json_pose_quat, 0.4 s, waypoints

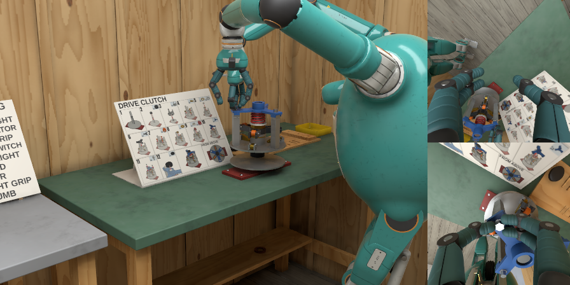R 507 -42 228, -1 -1 -100, 10 -100 1, 8, tips 0 -13 129, 12 11 131, -12 13 131. L 408 239 316, 1 0 -100, 95 33 1, 50, tips 0 34 145, 12 -33 147, -12 -33 146. Base. Camera -167 1655 604, 39 -88 -26, -91 -41 -1
{"right": {"position": [0.507, -0.042, 0.228], "rotation": [0.004, 0.999, 0.048, -0.003], "gripper": 0.008, "thumb": [0.000, -0.013, 0.129], "index": [0.012, 0.011, 0.131], "middle": [-0.012, 0.013, 0.131]}, "left": {"position": [0.408, 0.239, 0.316], "rotation": [0.003, 0.580, 0.814, 0.001], "gripper": 0.050, "thumb": [0.000, 0.034, 0.145], "index": [0.012, -0.033, 0.147], "middle": [-0.012, -0.033, 0.146]}, "base": [0.000, 0.000, 0.000]}

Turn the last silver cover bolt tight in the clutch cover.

{"right": {"position": [0.506, -0.043, 0.226], "rotation": [0.007, 0.990, -0.144, -0.002], "gripper": 0.011, "thumb": [0.000, -0.016, 0.129], "index": [0.012, 0.013, 0.131], "middle": [-0.012, 0.015, 0.131]}, "left": {"position": [0.408, 0.238, 0.317], "rotation": [0.003, 0.576, 0.818, -0.001]}, "base": [0.000, 0.000, 0.001]}
